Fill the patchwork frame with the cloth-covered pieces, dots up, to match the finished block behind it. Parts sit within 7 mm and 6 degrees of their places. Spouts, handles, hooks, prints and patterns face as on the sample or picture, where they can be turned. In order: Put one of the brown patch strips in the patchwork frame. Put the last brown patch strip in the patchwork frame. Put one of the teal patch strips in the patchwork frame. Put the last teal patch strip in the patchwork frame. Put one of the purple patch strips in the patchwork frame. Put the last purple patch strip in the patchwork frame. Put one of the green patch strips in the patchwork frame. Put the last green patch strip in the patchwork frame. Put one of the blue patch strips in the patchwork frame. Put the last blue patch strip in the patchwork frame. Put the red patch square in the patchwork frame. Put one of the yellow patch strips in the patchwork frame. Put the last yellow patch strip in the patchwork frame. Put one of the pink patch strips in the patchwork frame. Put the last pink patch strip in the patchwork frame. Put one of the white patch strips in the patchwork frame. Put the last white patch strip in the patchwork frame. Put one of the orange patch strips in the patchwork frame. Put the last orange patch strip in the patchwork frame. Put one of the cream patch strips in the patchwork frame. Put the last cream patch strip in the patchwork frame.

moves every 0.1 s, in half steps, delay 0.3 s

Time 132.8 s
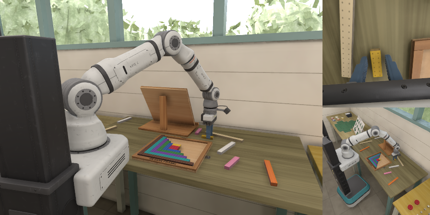C514 R563607518499600500455499411034e507488475

hold
hold
hold
hold
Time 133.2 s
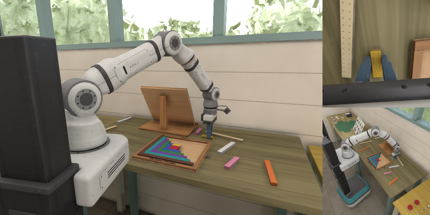C514 R563607518499600500455499411021e507488475

R500488500
R498476499500498500500
R496466495500490500500
R495462490500482500500
R489462479500472500500
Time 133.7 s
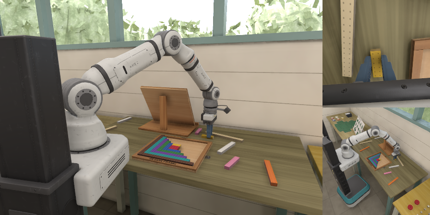C514 R563606518499600500455500411019e507488475

R484466469500464500500
R478474463500462500500
R473484460500462500500
R472492459500460500500
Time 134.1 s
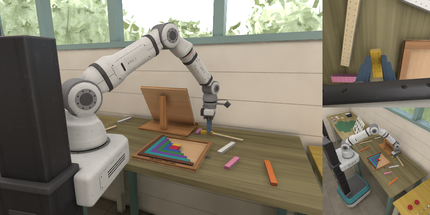C514 R561598515499600500469500405019e504481473

R470496458500460500500
R469498459498460499500
R468500461497462501500
R466500464499462502500
